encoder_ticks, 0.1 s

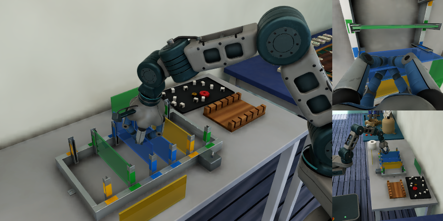R joints 31 -63 30 91 14 45 70, 646 123 137, 28 -2 -96, 63 -75 21, 5, tips 0 -11 156, 11 0 156, 0 13 156, -13 0 156. Torso joints 584. Base. Camera 73 568 692, 61 -58 -54, -68 -73 2
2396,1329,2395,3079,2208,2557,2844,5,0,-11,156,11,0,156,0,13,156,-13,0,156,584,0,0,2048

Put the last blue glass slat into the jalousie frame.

2432,1286,2443,3077,2201,2508,2864,0,-1,16,138,-28,0,122,-2,-27,121,28,-1,122,584,0,0,2048
